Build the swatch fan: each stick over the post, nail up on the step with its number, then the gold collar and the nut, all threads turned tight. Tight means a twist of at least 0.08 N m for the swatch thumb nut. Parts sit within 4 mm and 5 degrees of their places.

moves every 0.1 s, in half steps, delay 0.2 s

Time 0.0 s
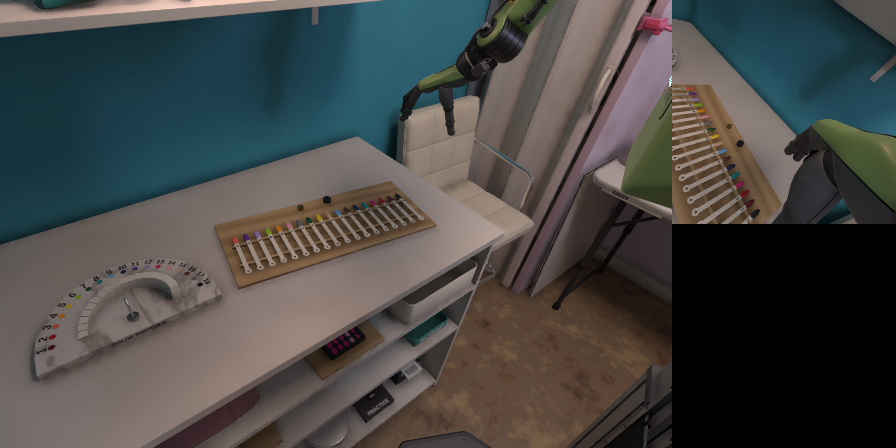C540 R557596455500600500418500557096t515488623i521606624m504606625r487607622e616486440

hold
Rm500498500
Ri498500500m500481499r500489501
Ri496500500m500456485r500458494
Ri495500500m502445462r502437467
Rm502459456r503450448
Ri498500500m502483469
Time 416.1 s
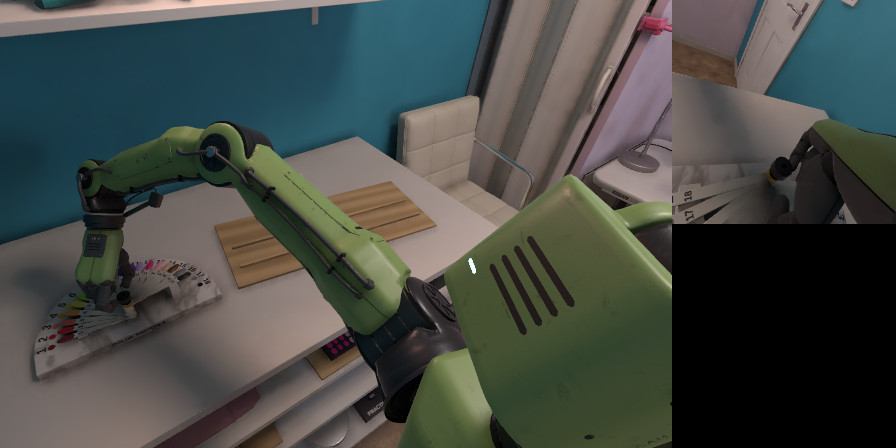C540 R406649367499600501494501400017t517524606i517570608m506544574r490540566e467575374

R511498453500478500500i500501500
R516498497498478501500i500501500
R520500515497476499500t503501500
R522500509496476497500
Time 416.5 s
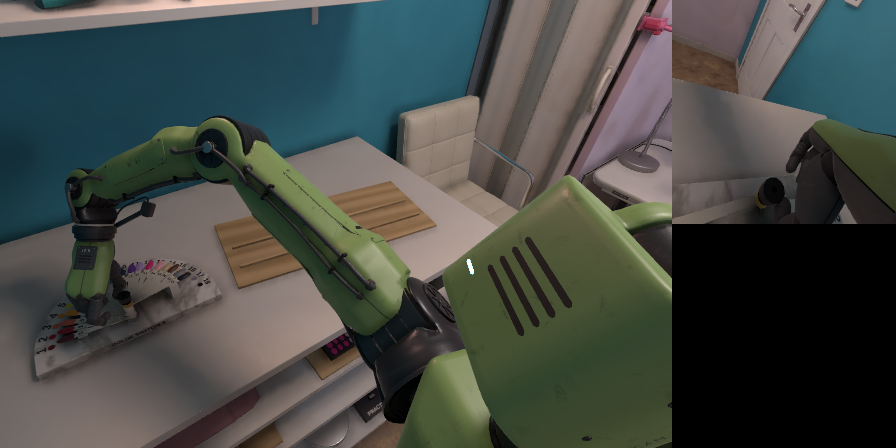C540 R406649359499600501503501400018t514524606i517570607m506544574r490540566e467573372

R522500500498474496500t505501500
R521500497496474497500
R522500485496480495500t505503499
R520500482496486495500
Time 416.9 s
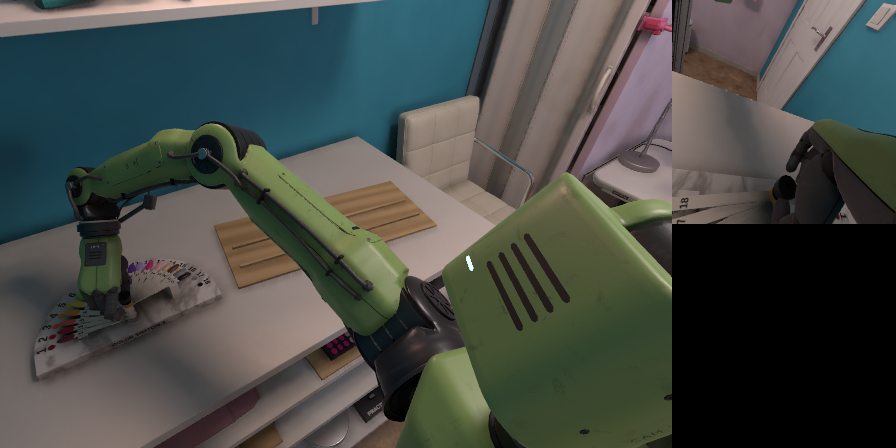C540 R410649361501600499521498402020t517522607i517570607m506544574r490540566e465574370

R508500521499496498500t500504498
R495500563504504503500t498505498
R489502545504510503500t497502499
R488500503503514501500t498500500
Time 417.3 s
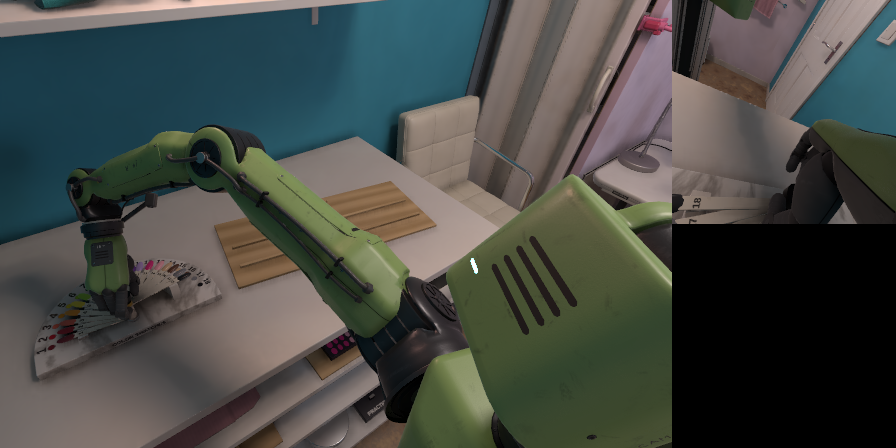C540 R412649365502600498525497403016t520525606i517570607m506544574r490540566e465577371

R484498485504518503500t498499501i500498500
R480500490504524503500
R479502497503526501500i499498500
R481500502503528501500t500499500i500497500
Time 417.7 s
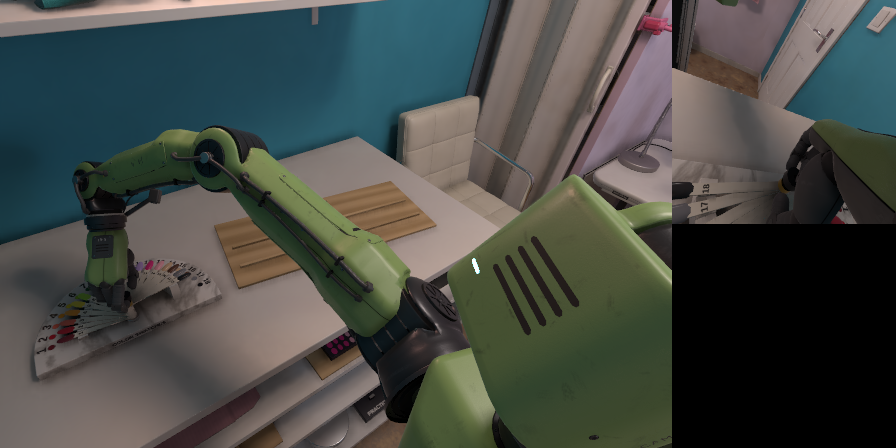C540 R410649365500600499515499401017t517525606i517571608m506544574r490540566e465576372

R481500511503530501500i500497500
R482500513501528502500
R491500473500510500500
R505500433498488501500i500501500
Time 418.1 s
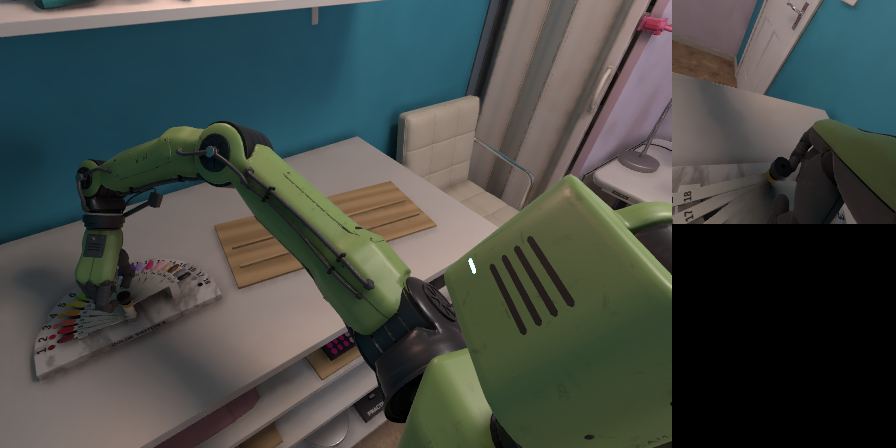C540 R405649367500600501492501400017t517524606i517569608m506544574r490540566e468575374

R512498452500478500500
R514498498500478500500
R520500515497478499500
R522500509496476497500
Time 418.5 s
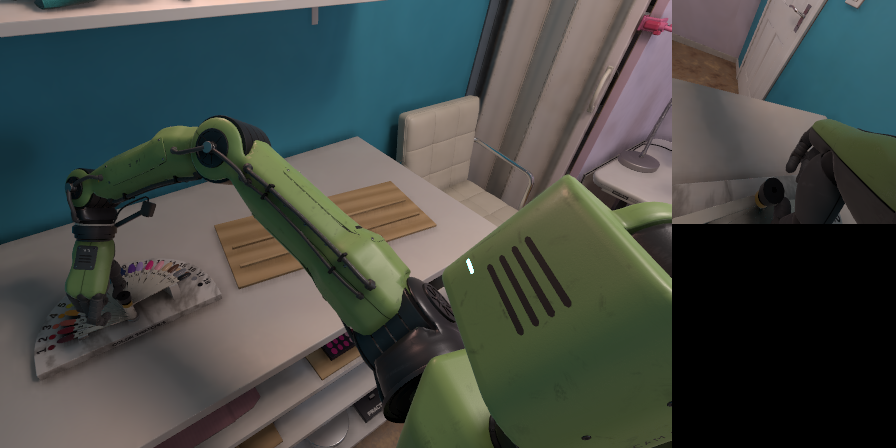C540 R406649359500600501501501400018t514524607i517569608m506544574r490540566e467573372

R523500502496474497500t504501500
R522500494496474497500t505501500
R521500483496480495500t505502499
R520500482496486495500
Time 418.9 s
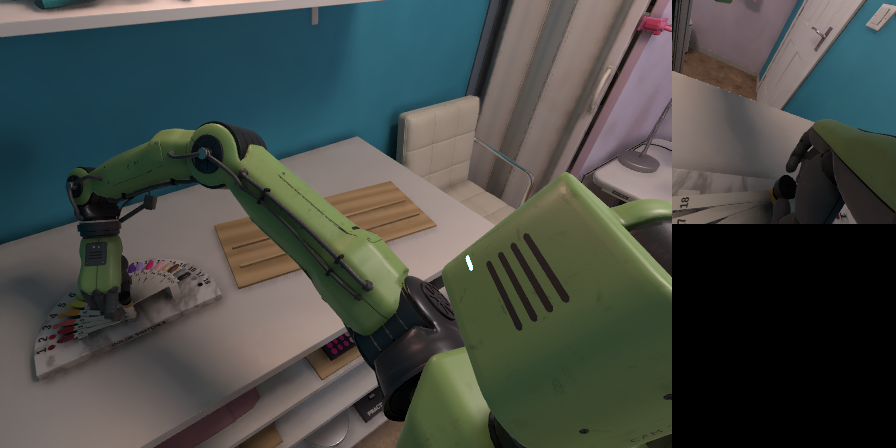C540 R410649361501600498521498402020t516522607i517570608m506544574r490540566e465574371

R508500521499496498500t500505498
R495500563503504501500t497505498
R489502545504510503500t497502499
R488500503504512503500t498499501
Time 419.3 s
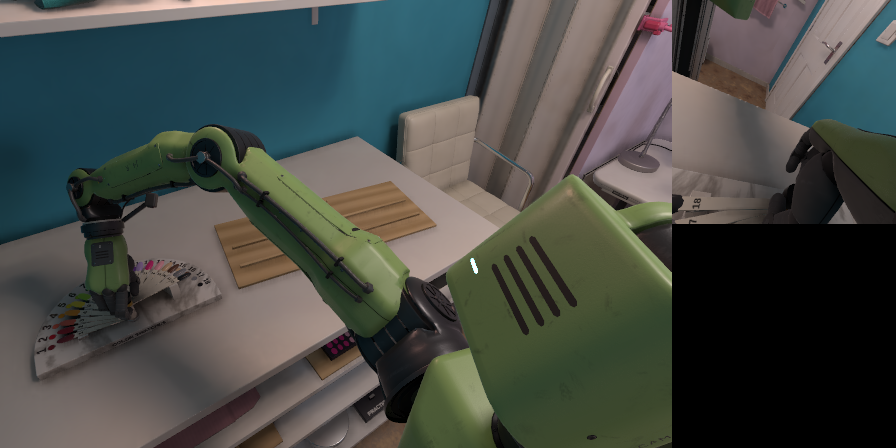C540 R412649365502600497525497403016t520526606i517570608m506544574r490540566e465577371

R484498485505518502500
R480500490505524502500t499499501
R479502497503526501500t499499500i499498499
R481500502501528502500
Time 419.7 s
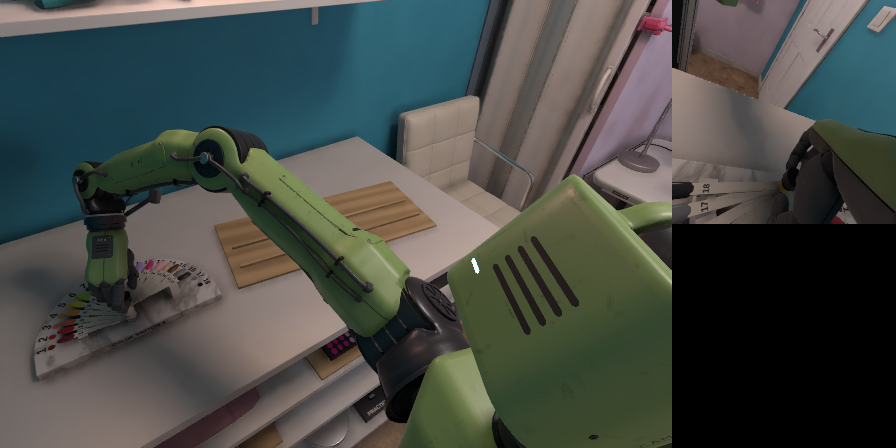C540 R409649365500600500513500401017t518525607i517571608m506544574r490540566e466576372

R481500511501530502500i500497499
R481498516501530502500
R489500496500514500500
R501500471500496500500i500501500
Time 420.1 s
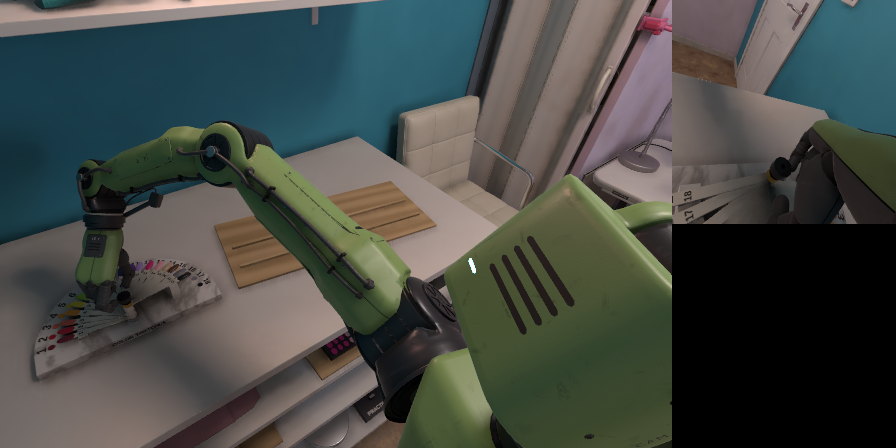C540 R406649366499600501494501400017t517524606i517569607m506544574r490540566e467575374

R510500471500482500500
R514500487500478500500
R511500499500484500500
hold
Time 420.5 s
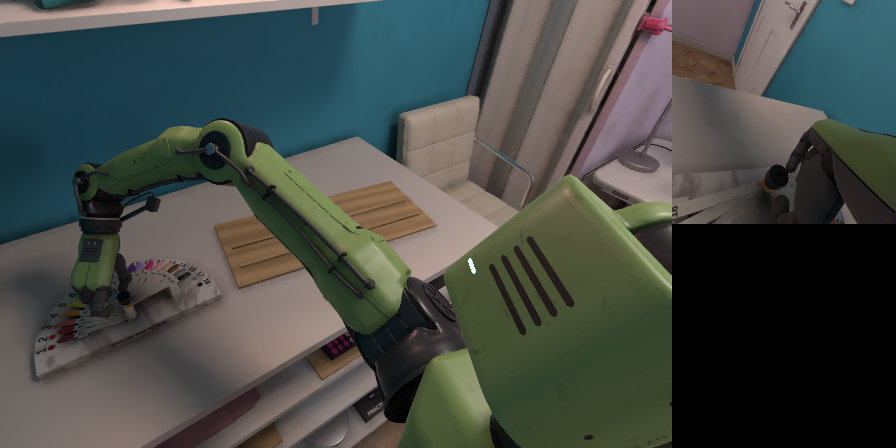C540 R406649363500600501500501400018t517524606i517570607m506544574r490540566e467574373

hold
hold
hold
R507500501500490500500
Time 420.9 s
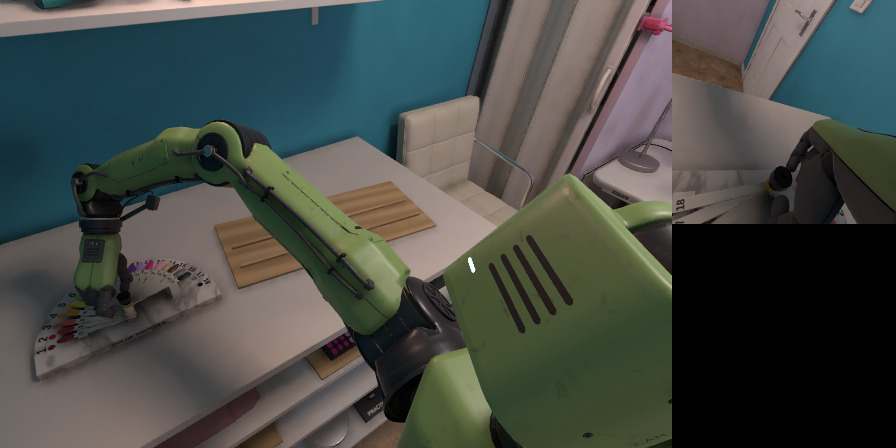C540 R407649363500600501503501400018t517524606i517570607m506544574r490540566e467574372

R513500500497480499500
R511500499
R504500498500494500500
hold
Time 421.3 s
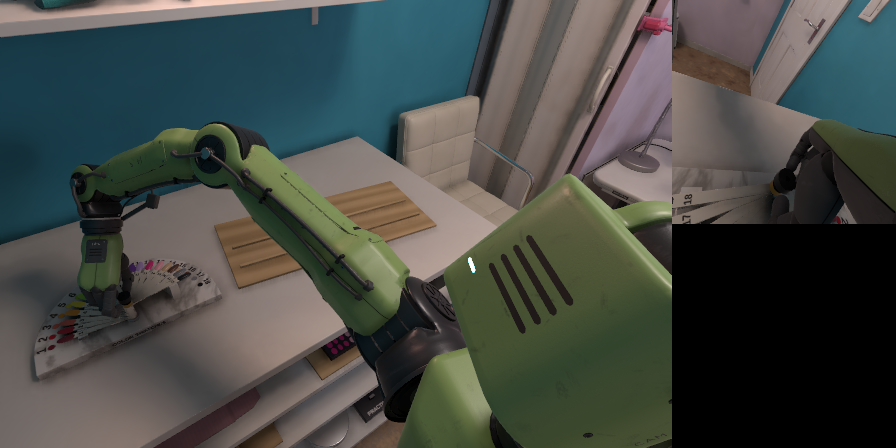C540 R409649363500600500512500401018t517524606i517570607m506544574r490540566e466575372

hold
R507500501499492498500
R514500502496482497500
R519500502496478497500
